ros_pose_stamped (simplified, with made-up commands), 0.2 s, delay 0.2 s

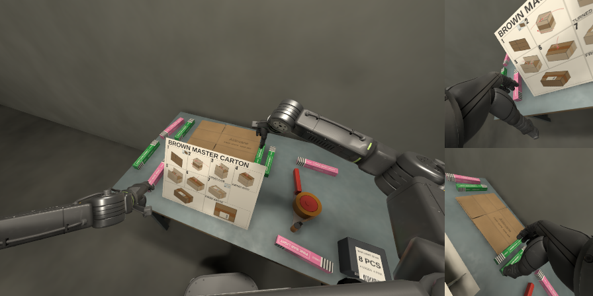R 570 -180 291, -6 11 -99, 99 -9 -7, 60, tips 13 3 105, 18 75 106, 3 76 105, -10 76 102, -24 79 90. L 397 244 183, 0 0 -100, -100 0 0, 81, tips 13 10 103, 18 -89 104, 3 -90 105, -11 -90 102, -24 -88 86. Base. Head -4 48. Camera 131 -4 751, 66 -4 -75, -6 -100 0
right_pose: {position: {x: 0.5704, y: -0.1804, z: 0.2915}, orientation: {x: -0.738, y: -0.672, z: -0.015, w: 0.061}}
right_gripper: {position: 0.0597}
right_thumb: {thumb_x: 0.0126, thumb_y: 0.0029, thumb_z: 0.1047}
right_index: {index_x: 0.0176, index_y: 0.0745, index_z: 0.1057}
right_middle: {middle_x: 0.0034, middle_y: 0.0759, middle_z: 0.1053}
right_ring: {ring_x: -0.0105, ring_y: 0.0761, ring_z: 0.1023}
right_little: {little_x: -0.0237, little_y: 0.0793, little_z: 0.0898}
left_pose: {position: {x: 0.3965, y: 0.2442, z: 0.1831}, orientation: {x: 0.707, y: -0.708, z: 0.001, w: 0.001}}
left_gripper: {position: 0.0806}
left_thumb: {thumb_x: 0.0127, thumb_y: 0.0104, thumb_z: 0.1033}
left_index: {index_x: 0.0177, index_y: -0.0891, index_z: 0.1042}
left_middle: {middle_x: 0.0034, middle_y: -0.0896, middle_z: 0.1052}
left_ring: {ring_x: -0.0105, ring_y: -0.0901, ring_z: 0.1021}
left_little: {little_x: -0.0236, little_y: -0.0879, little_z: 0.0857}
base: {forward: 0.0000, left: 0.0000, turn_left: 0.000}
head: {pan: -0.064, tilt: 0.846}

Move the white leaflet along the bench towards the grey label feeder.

right_pose: {position: {x: 0.5751, y: -0.1451, z: 0.3375}, orientation: {x: -0.787, y: -0.586, z: -0.049, w: 0.189}}
right_gripper: {position: 0.0412}
right_thumb: {thumb_x: 0.0127, thumb_y: 0.0108, thumb_z: 0.1046}
right_index: {index_x: 0.0176, index_y: 0.0679, index_z: 0.1057}
right_middle: {middle_x: 0.0034, middle_y: 0.0668, middle_z: 0.1054}
right_ring: {ring_x: -0.0105, ring_y: 0.0675, ring_z: 0.1023}
right_little: {little_x: -0.0229, little_y: 0.0701, little_z: 0.0913}
left_pose: {position: {x: 0.3986, y: 0.2849, z: 0.1928}, orientation: {x: 0.707, y: -0.707, z: 0.000, w: 0.001}}
